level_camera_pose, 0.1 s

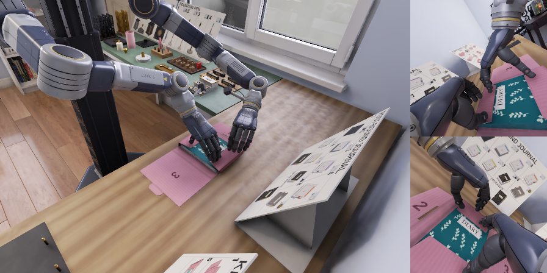R 25 541 582, 2 100 -1, 78 -2 -62, 96, tips 15 -12 123, 21 106 124, 4 106 125, -13 107 121, -28 105 102. L 122 530 587, -22 89 -40, 29 45 85, 31, tips 15 -24 124, 21 -70 125, 4 -70 125, -12 -71 122, -28 -73 109. Base. Camera 1324, 3 64 77, 100 -5 0
R506635395502600499578498438096t500500500i500500500m500500500r500500500l500500500 L531632397478589460529545585031t500500500i500500500m500500500r500500500l500500500 B500500500

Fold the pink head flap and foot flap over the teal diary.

R506636396501600500578499438096m499500500 L531631398478589460528545585033t501502500i500500499l500500501
